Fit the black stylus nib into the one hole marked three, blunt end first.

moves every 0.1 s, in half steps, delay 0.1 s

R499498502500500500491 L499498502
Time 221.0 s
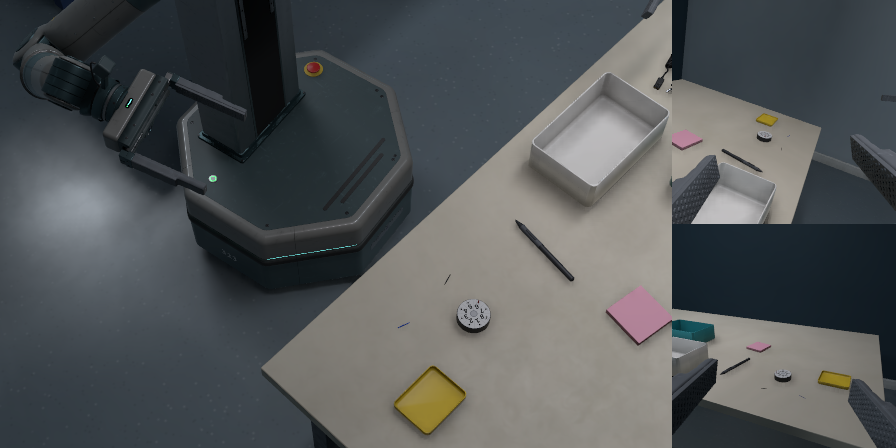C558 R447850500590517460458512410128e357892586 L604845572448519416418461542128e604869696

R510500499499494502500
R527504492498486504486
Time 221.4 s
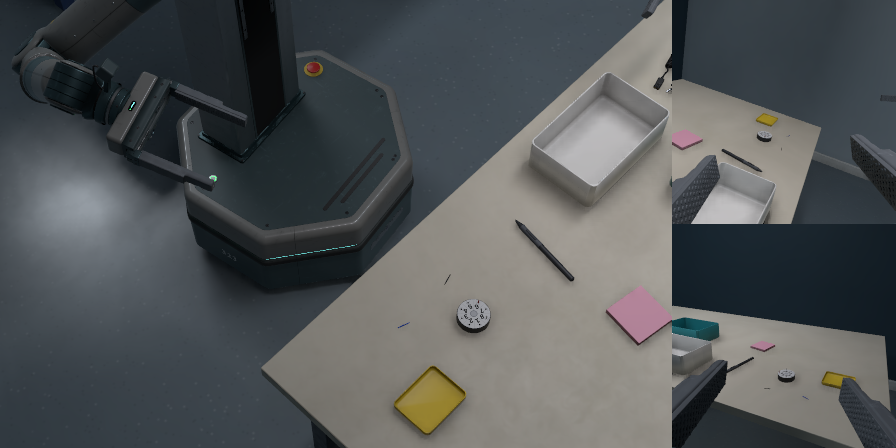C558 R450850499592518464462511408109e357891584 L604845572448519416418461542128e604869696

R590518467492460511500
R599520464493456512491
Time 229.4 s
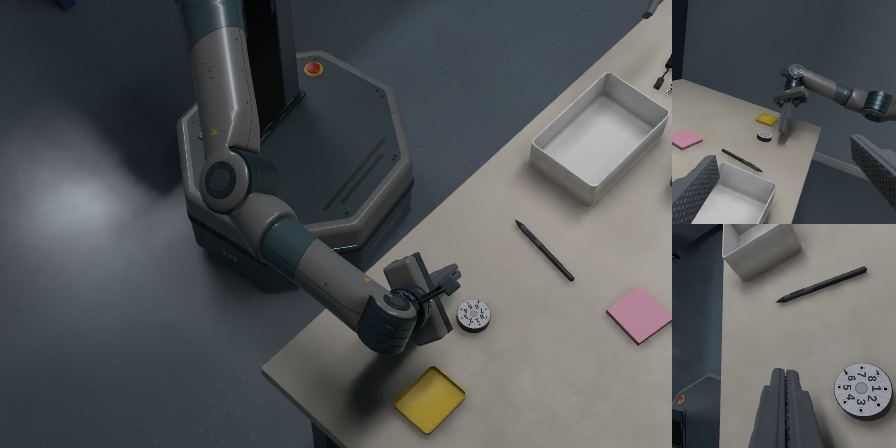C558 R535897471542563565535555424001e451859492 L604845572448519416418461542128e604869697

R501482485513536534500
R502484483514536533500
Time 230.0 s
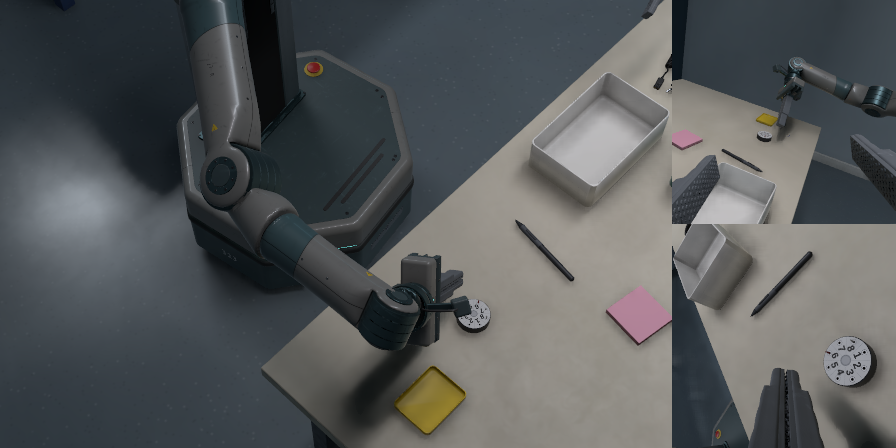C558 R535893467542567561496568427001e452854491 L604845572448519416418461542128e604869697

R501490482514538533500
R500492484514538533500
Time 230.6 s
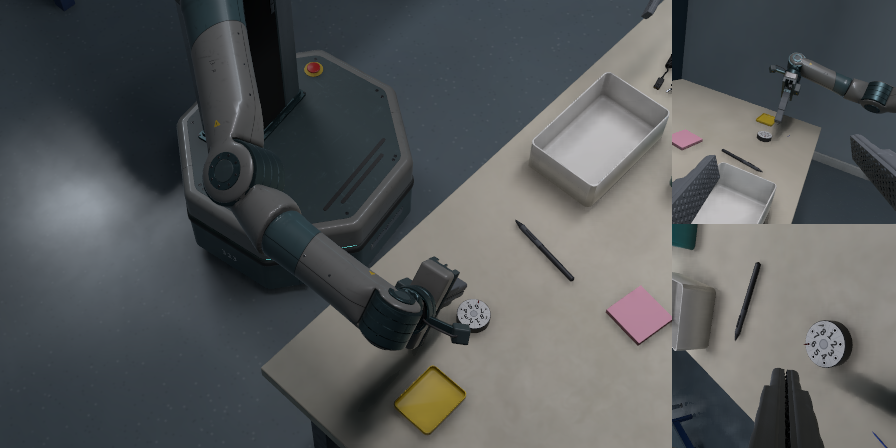C558 R536892461543571556453570447001e454851490 L604845572448519416418461542128e604869697

R500498487514540528500
R499500488514540528500
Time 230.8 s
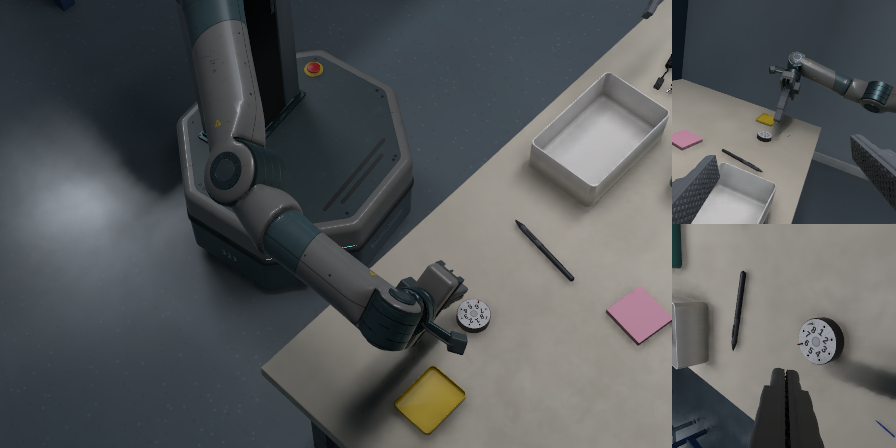C558 R536892460543572554441568456001e454850490 L604845572448519416418461542128e604869697

R499500488514540528500
R499502488514540528500
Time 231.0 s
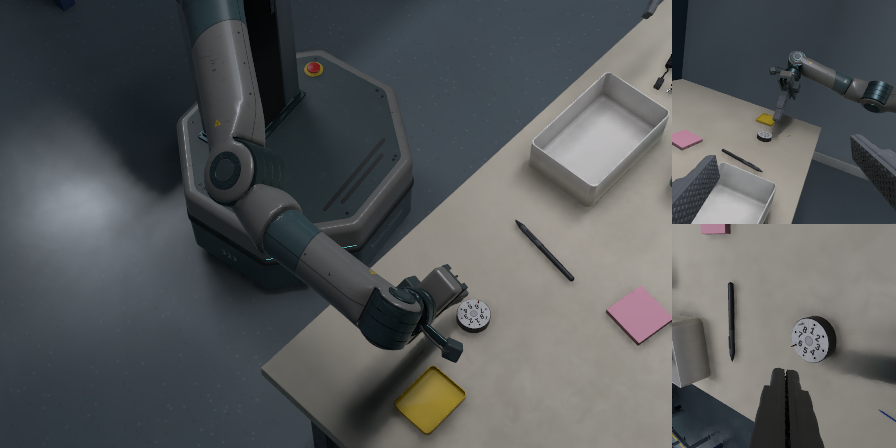C558 R536892459543573553434565463001e454850490 L604845572448519416418461542128e604869697

R499502488514540528500
R499504490515540526500
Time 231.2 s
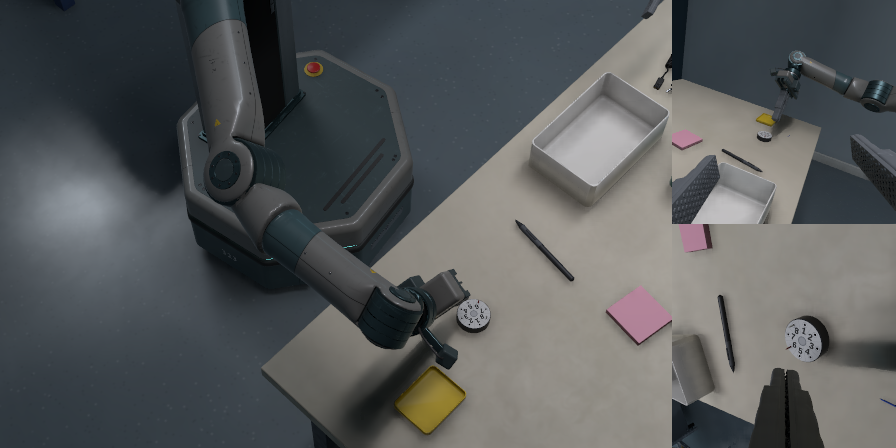C558 R536892458543575551423560477001e454850490 L604845572448519416418461542128e604869697

R498504492515540526500
R499506493515540526500
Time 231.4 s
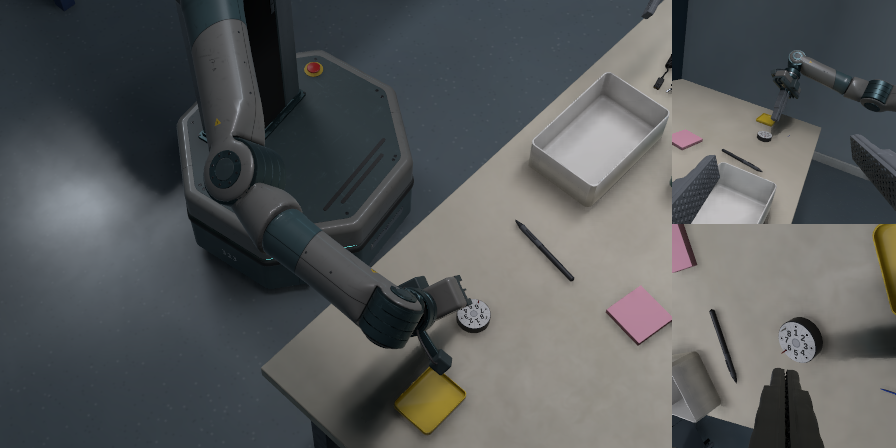C558 R536893456543576549417554489001e454849490 L604845572448519416418461542128e604869697

R499508493515542526500
R499508493516542525500
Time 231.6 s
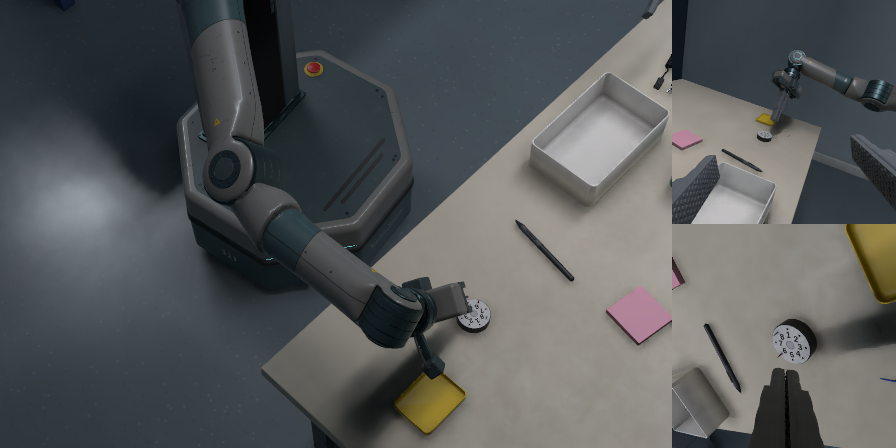C558 R536894456543577548412548502001e454849490 L604845572448519416418461542128e604869697

R497508496516542525500
R497508496516542525500
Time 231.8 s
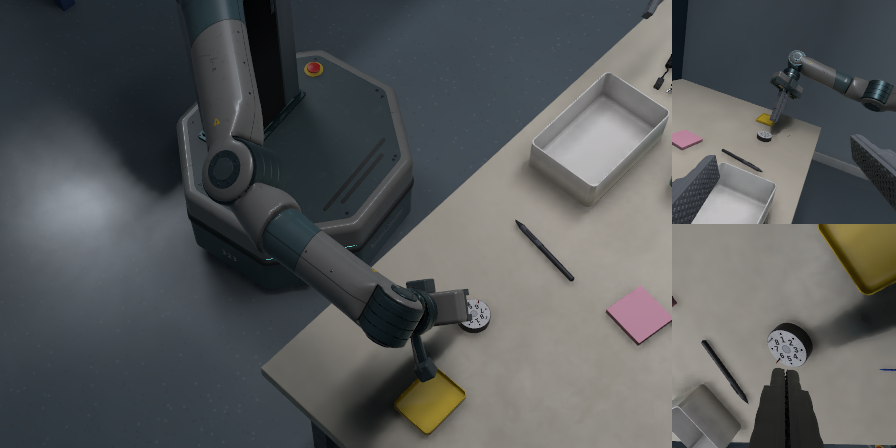C558 R536895455543578546410541515001e454849490 L604845572448519416418461542128e604869697

R498510499515542524500
R499510497515542524500
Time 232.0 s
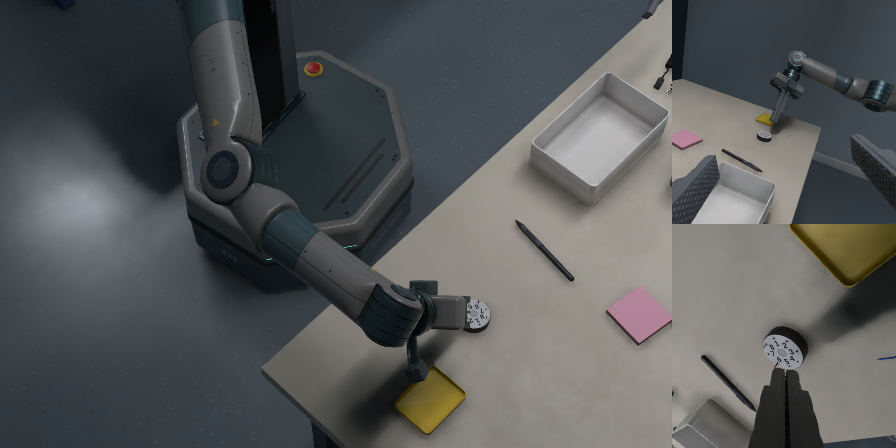C558 R536896454543579545410533528001e453849490 L604845572448519416418461542128e604869697

R498512499515542522500
R498512499515544522500
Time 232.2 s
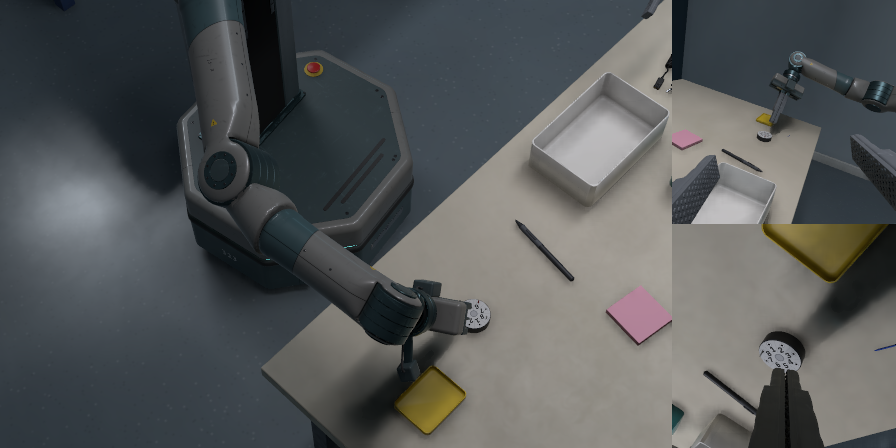C558 R536897454542580543412526540001e452850490 L604845572448519416418461542128e604869697

R499512502515544522500
R499512502515544522500
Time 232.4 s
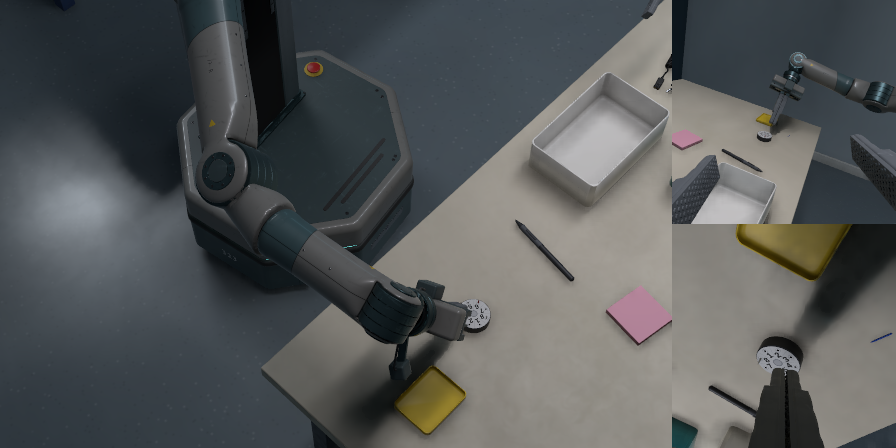C558 R536898454543581541416518552001e451850490 L604845572448519416418461542128e604869697

R498512504515540519500
R497514501513538518500
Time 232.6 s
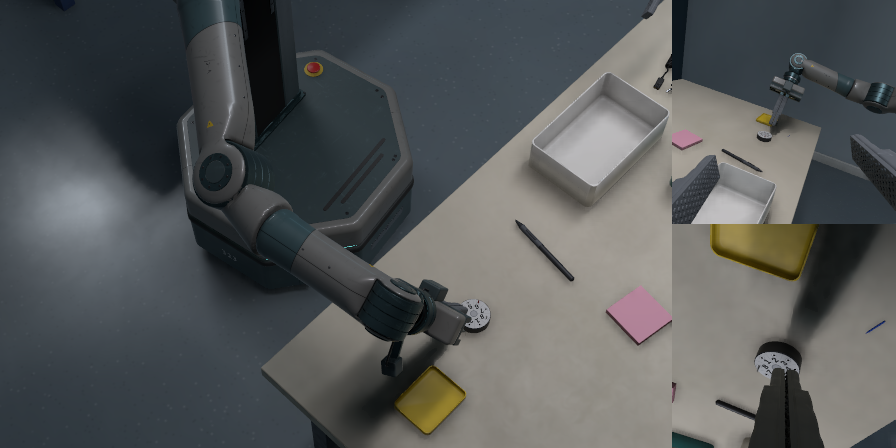C558 R536899454543581540421512560001e450851490 L604845572448519416418461542128e604869697

R496520503510528515500
R499524502506520510500
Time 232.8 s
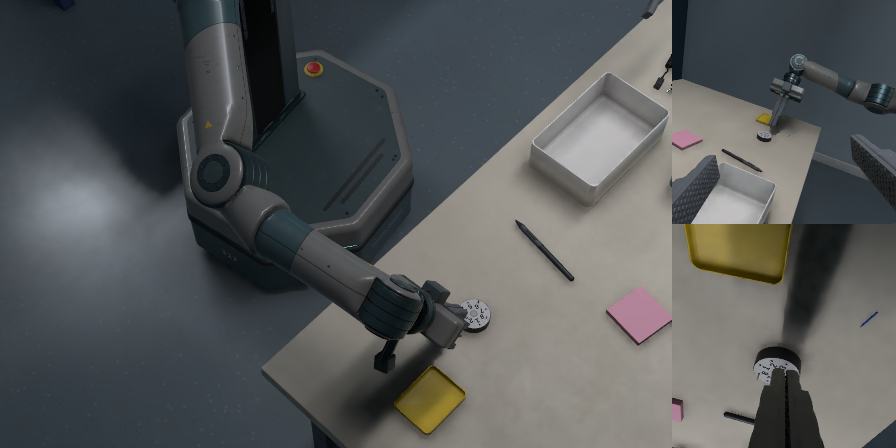C558 R536900454542582538430504571001e449852490 L604845572448519416418461542128e604869697

hold
R499508502
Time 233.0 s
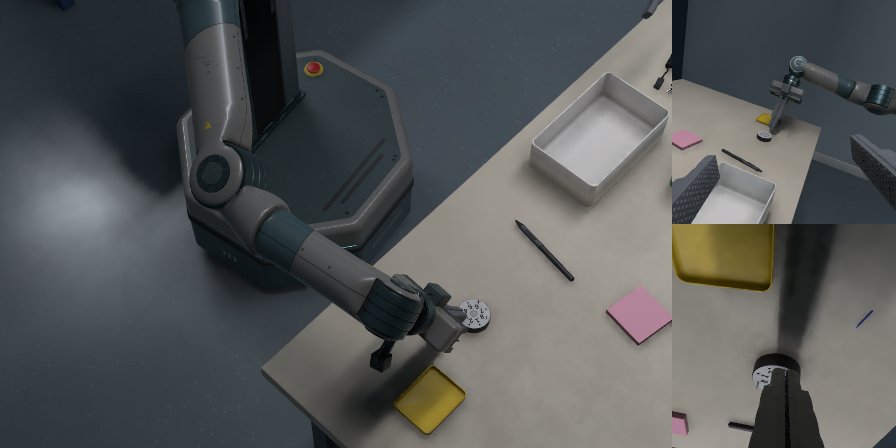C558 R536902454542583537433501574001e448853490 L604845572448519416418461542128e604869697

R498500504
hold
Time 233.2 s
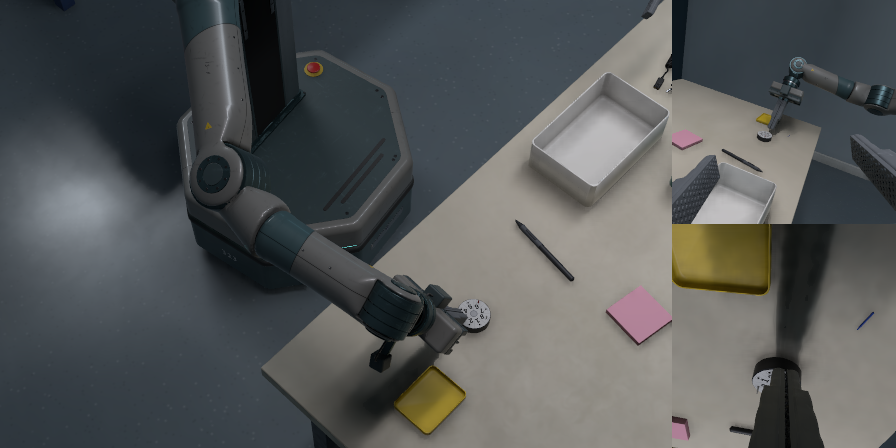C558 R536904454542583537434500575001e448853490 L604845572448519416418461542128e604869697

hold
hold
R500498504
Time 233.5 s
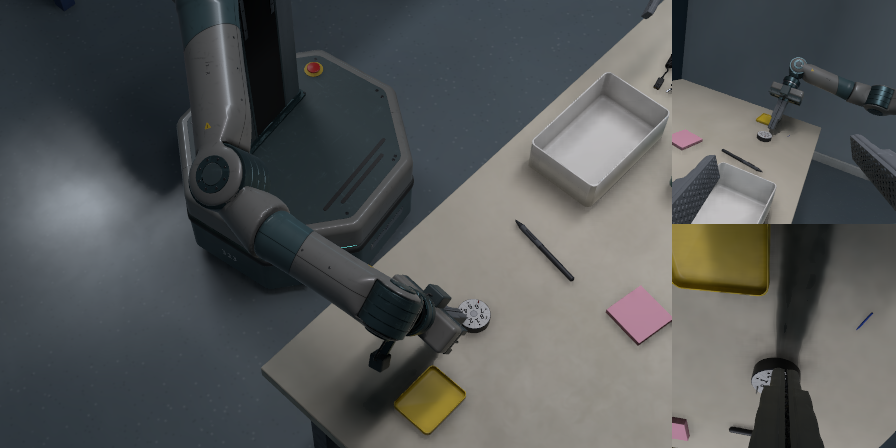C558 R536904454542583536434500575001e448853490 L604845572448519416418461542128e604869697

R500500504
R500502504
R498502504
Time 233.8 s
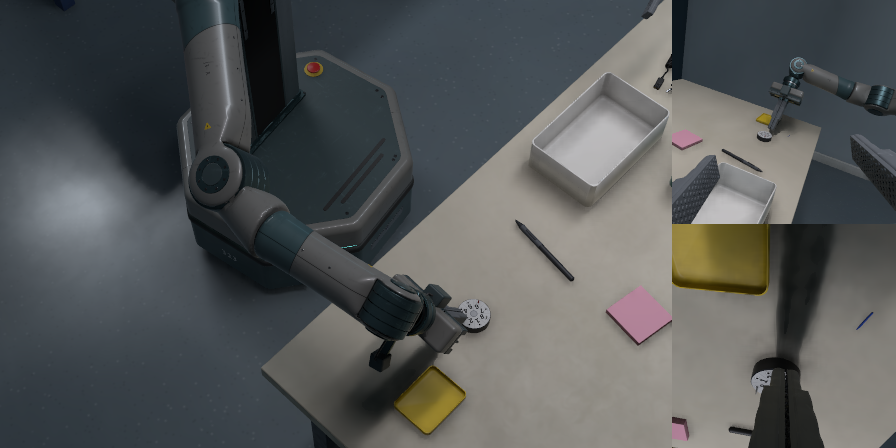C558 R536904454542583536434500575001e448853490 L604845572448519416418461542128e604869697

R498502504
R498502504
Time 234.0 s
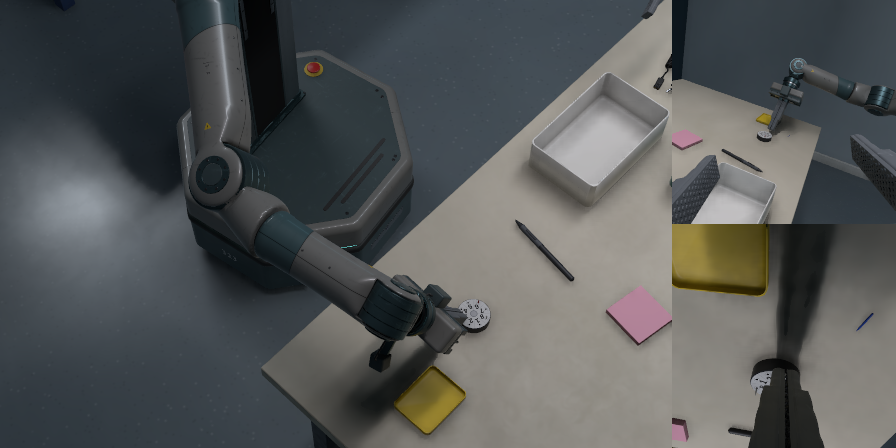C558 R536904454542583537434500575001e448854490 L604845572448519416418461542128e604869697

R498502504
R499502502
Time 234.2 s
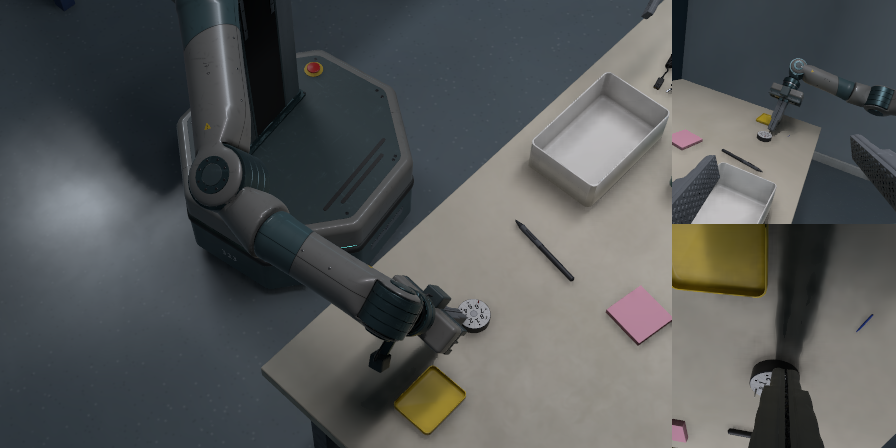C558 R536905454542583537434500575001e448854490 L604845572448519416418461542128e604869697

R499502502
R499502502
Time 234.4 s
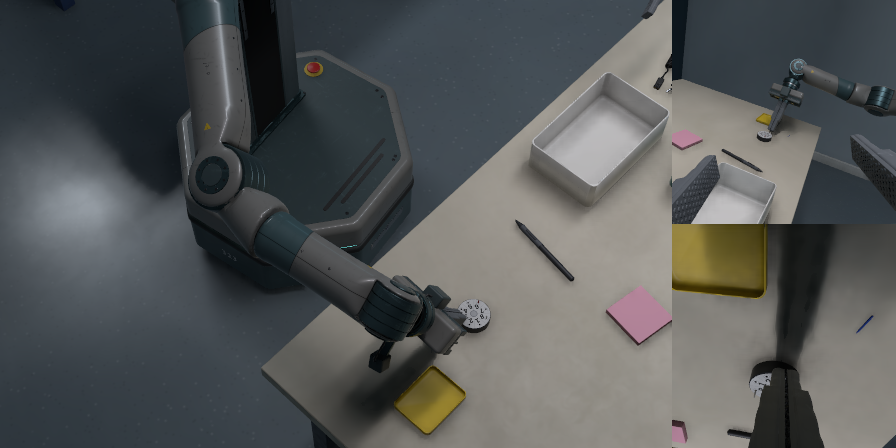C558 R536905454542583537434500575001e448854490 L604845572448519416418461542128e604869697

hold
hold
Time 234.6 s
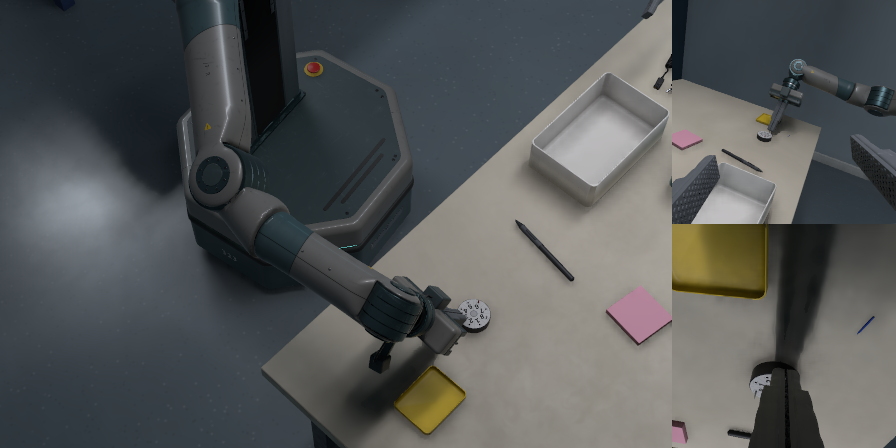C558 R536905454542583537434501575001e448854490 L604845572448519416418461542128e604869697

R501496503
R501492503
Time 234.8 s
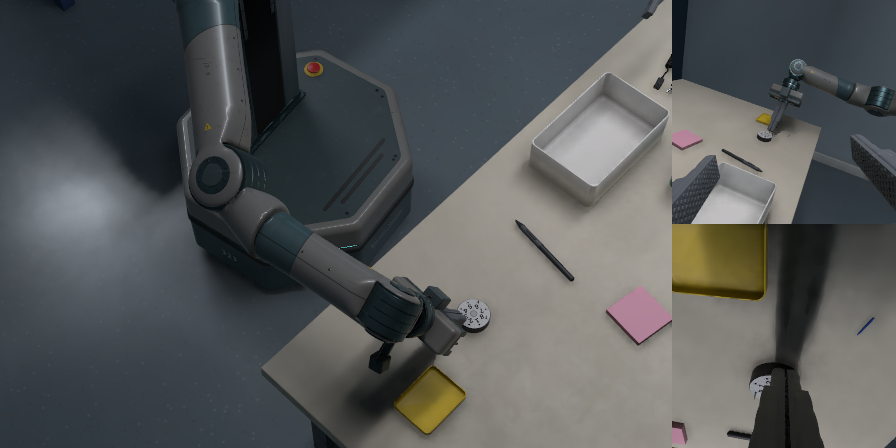C558 R536906454542583537434500575001e448854490 L604845572448519416418461542128e604869697

hold
hold
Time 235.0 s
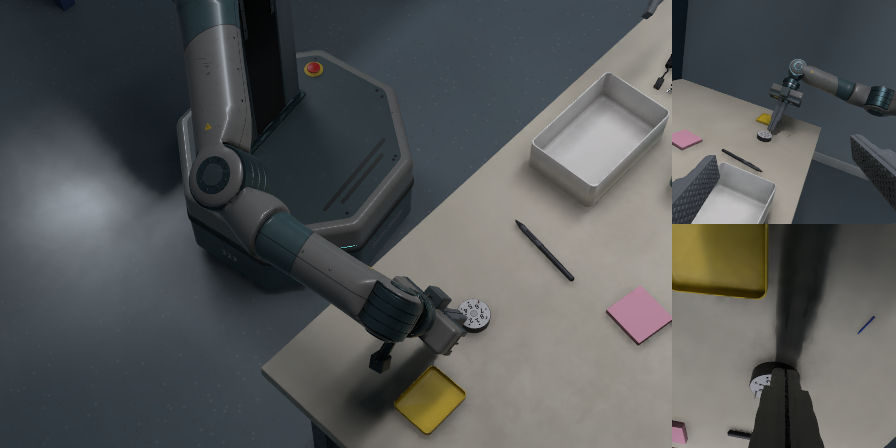C558 R536905454542583537434500575001e448854490 L604845572448519416418461542128e604869697

hold
R499498502
R499502502
hold
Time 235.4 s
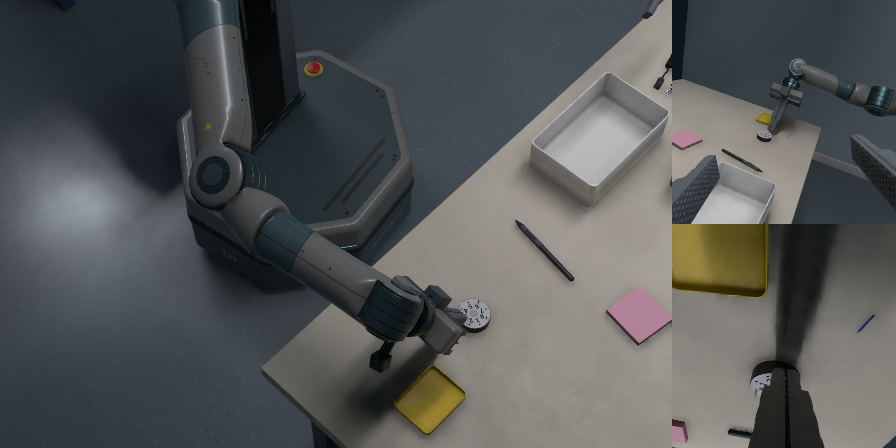C558 R536905454542583537434500575001e448854490 L604845572448519416418461542128e604869697

R498502504
hold
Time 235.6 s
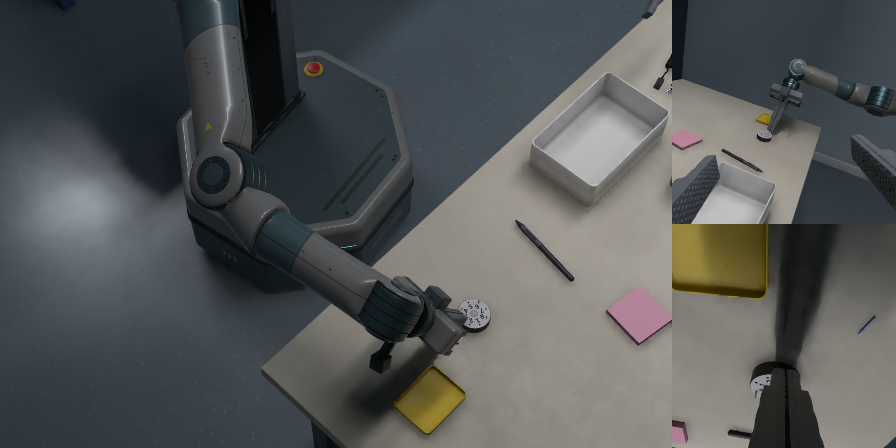C558 R536905454542583537434500575001e448854490 L604845572448519416418461542128e604869697

hold
hold
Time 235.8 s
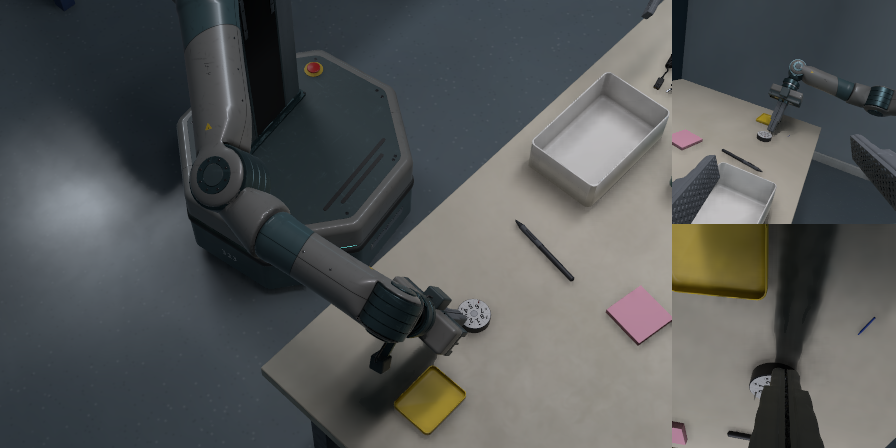C558 R536906454542583537434500575001e448854490 L604845572448519416418461542128e604869697

hold
R499502502
R499504502
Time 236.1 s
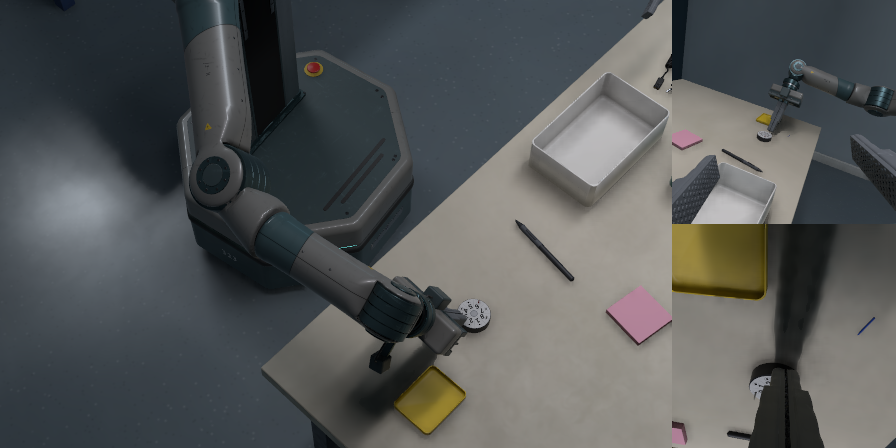C558 R536906454542583536434500575001e448854490 L604845572448519416418461542128e604869697

R499506502
R499504502
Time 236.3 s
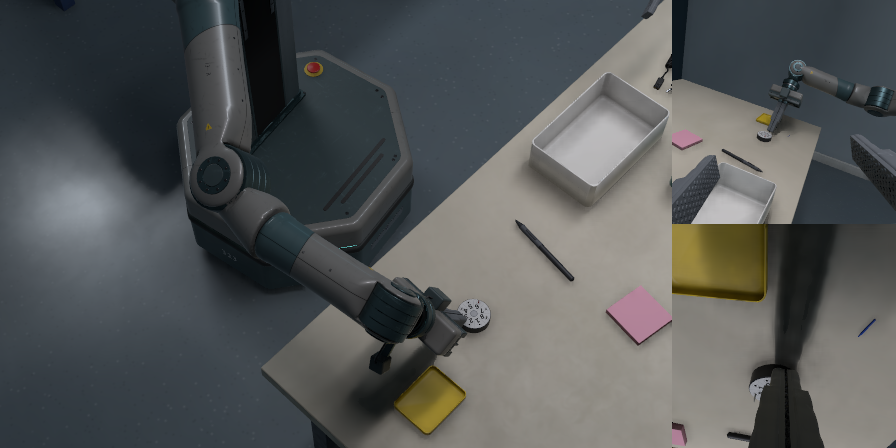C558 R536906454542583537434500575001e448854491 L604845572448519416418461542128e604869697

R498502504
hold
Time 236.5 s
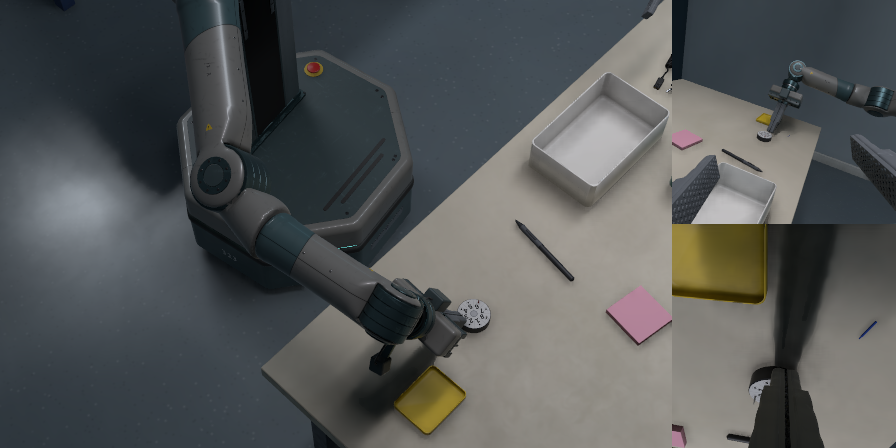C558 R536907454542583537434500575001e448854491 L604845572448519416418461542128e604869697

hold
R499498502
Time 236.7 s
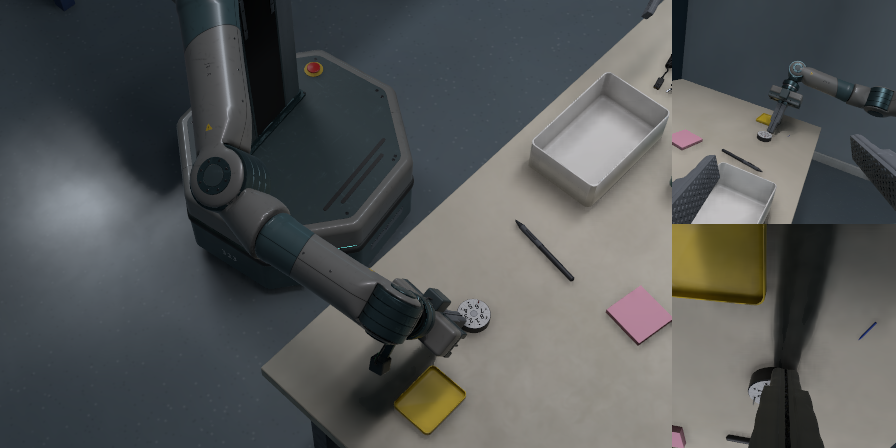C558 R536907454542583537434500575001e448855491 L604845572448519416418461542128e604869697

hold
hold
hold
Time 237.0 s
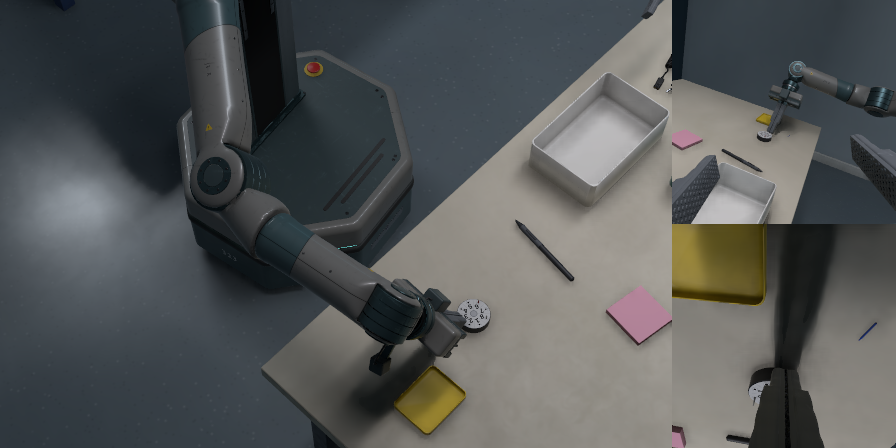C558 R536907454542583537434500575001e448855491 L604845572448519416418461542128e604869697

hold
hold
R499496502500500500511
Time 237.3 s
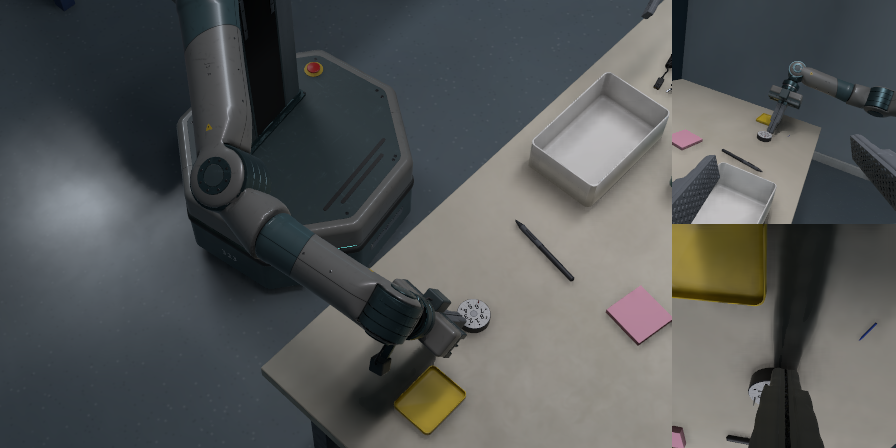C558 R536907454542583537434500575001e448855491 L604845572448519416418461542128e604869697

hold
hold
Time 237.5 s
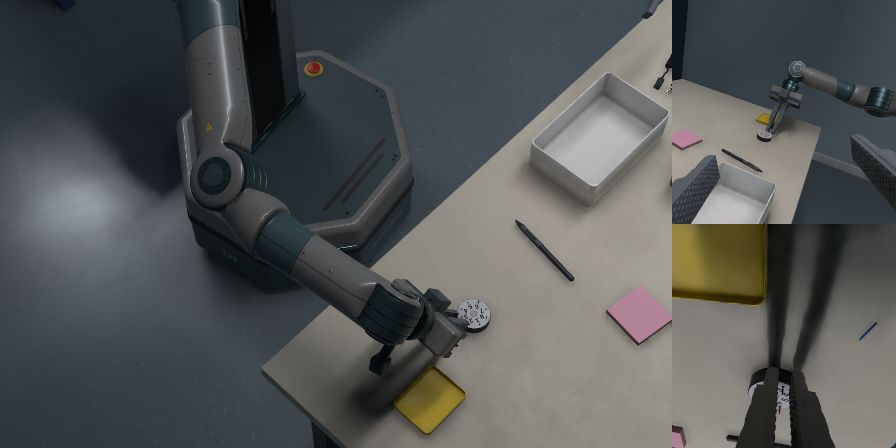C558 R536907454542583537434500575011e448855491 L604845572448519416418461542128e604869697

hold
R498496504
R496490503
R494480499500502500504
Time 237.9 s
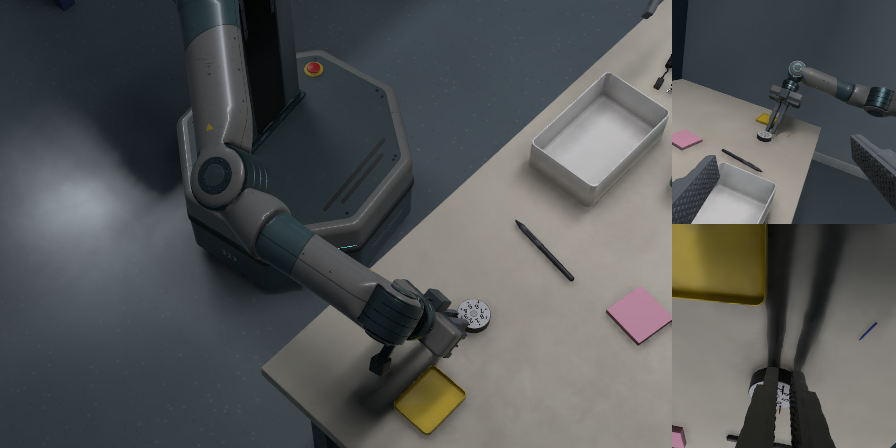C558 R536907454542583537434500575012e448855491 L604845572448519416418461542128e604869697

R488462493
R483444489500500500514
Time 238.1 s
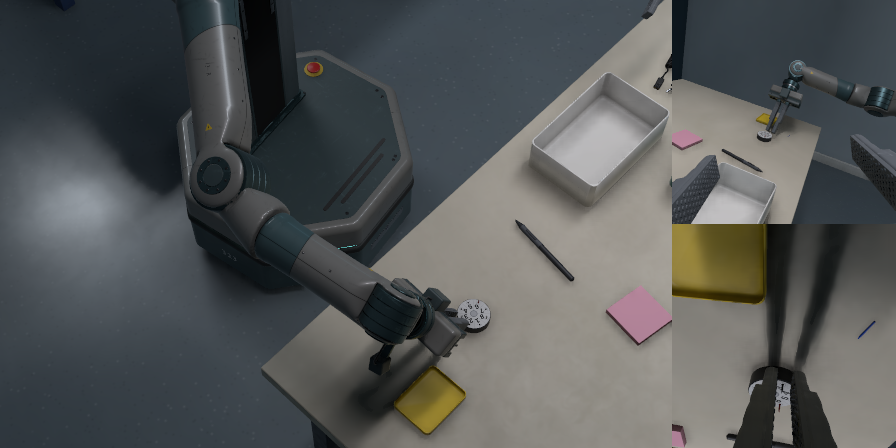C558 R536906454542583537434500575016e448854490 L604845572448519416418461542128e604869697

R477426483
R475414482500500500520
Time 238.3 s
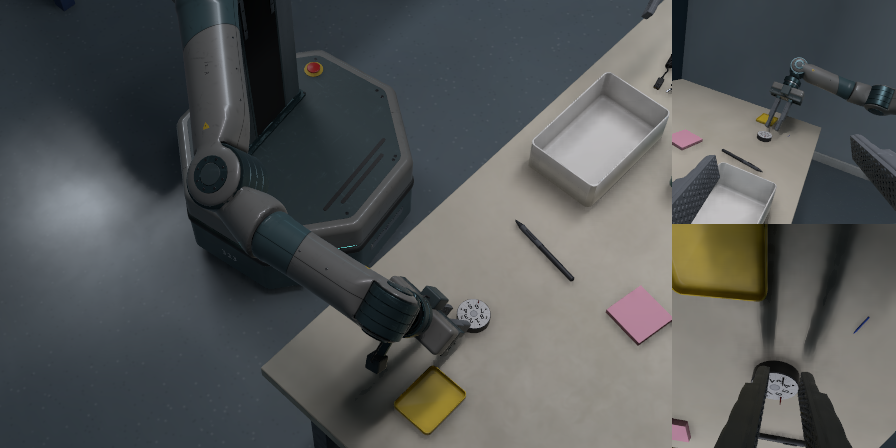C558 R534902453542583536435500576030e447852490 L604845572448519416418461542128e604869697

R474412481
R477420483500500500510
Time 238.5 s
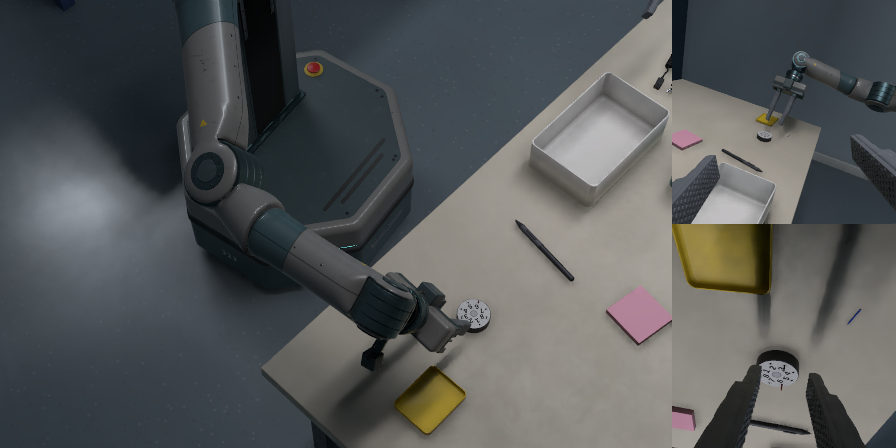C558 R533896451542583536434500575050e446849489 L604845572448519416418461542128e604869697

R482438488
R488460493
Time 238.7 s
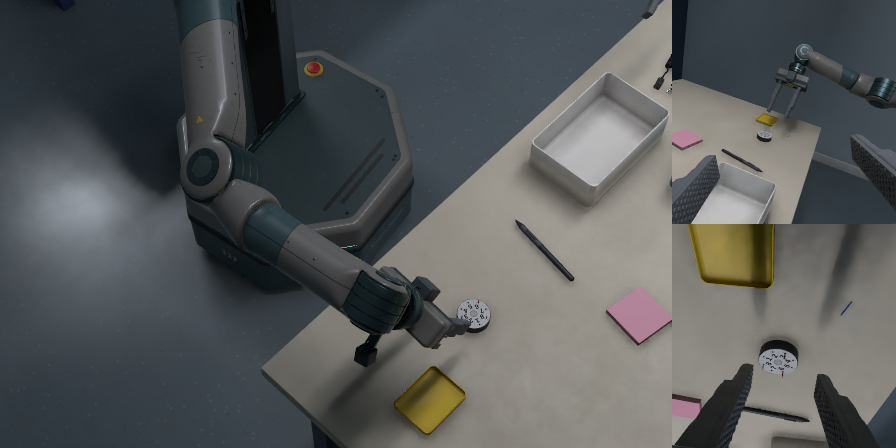C558 R530889449542583536435500576060e446846488 L604845572448519416418461542128e604869697

R492478498
hold
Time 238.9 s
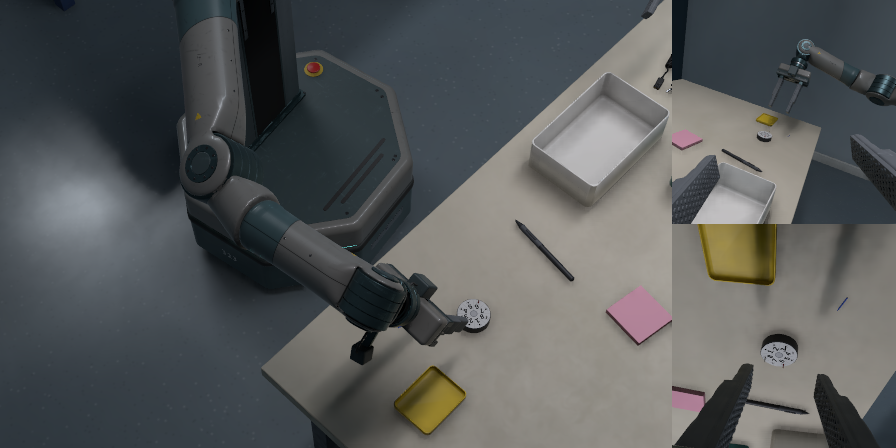C558 R529885448542583536434500575060e446843487 L604845572448519416418461542128e604869697

hold
hold
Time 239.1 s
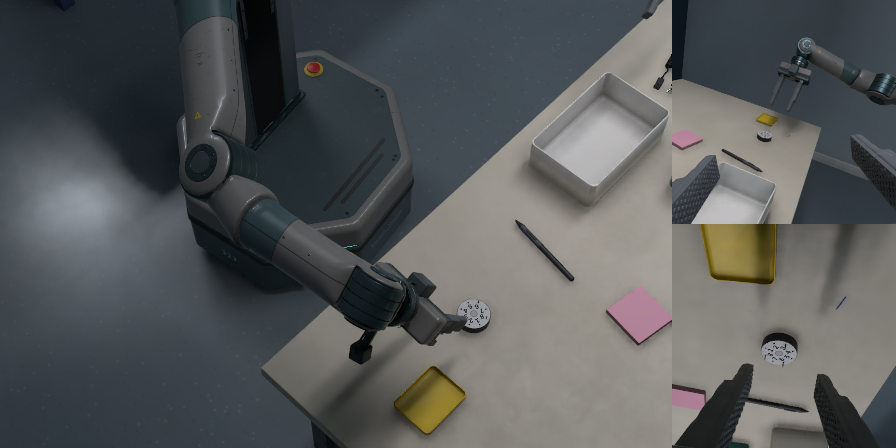C558 R529884448542583537434500575060e446843487 L604845572448519416418461542128e604869697

hold
hold
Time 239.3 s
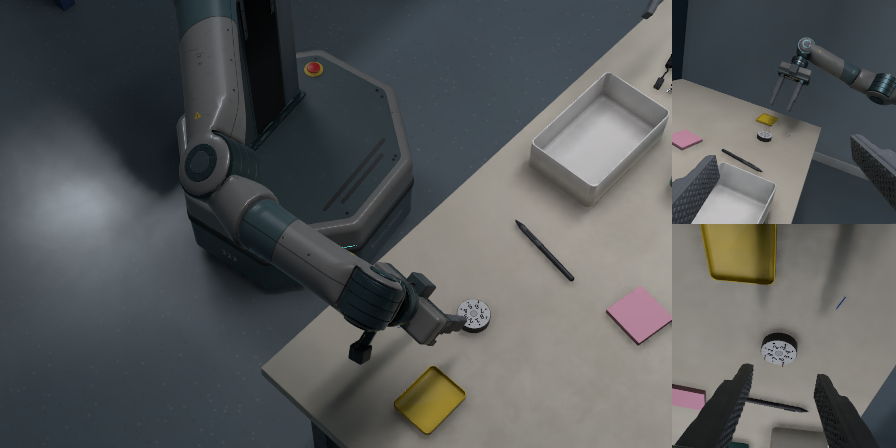C558 R529884448542583537434500575060e446843487 L604845572448519416418461542128e604869697

hold
hold
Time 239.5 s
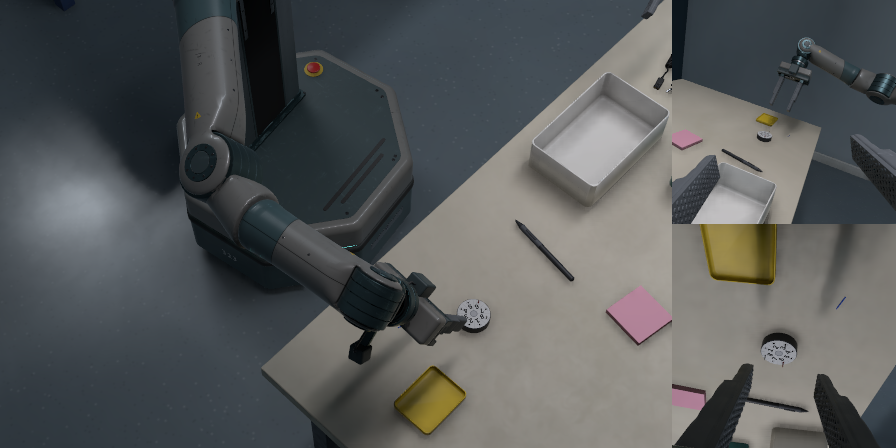C558 R529884448542583537434500575060e446843487 L604845572448519416418461542128e604869697

hold
hold
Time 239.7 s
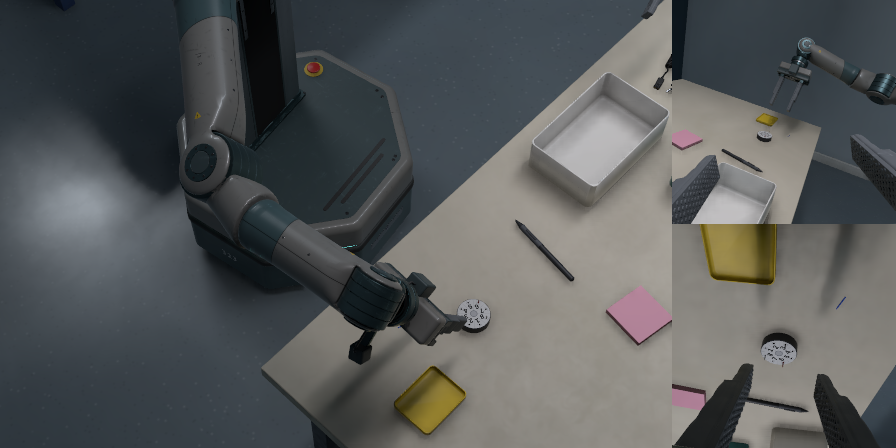C558 R529884448542583537434500575060e446843487 L604845572448519416418461542128e604869697

hold
hold
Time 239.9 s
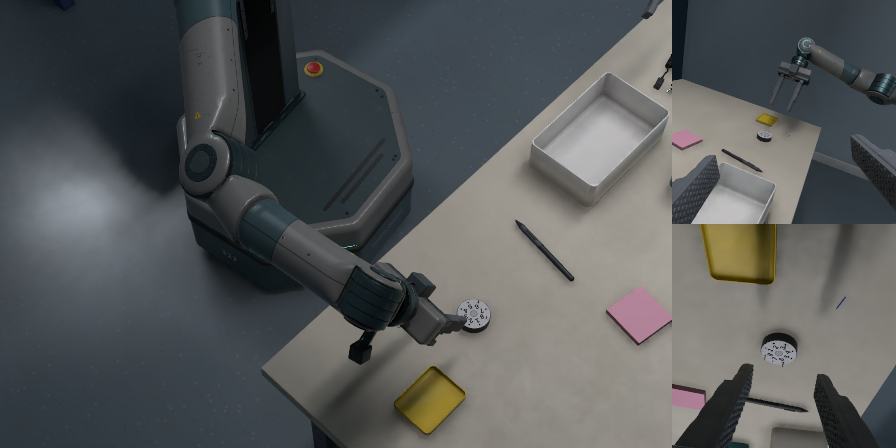C558 R529884448542583537434500575060e446843487 L604845572448519416418461542128e604869697

done
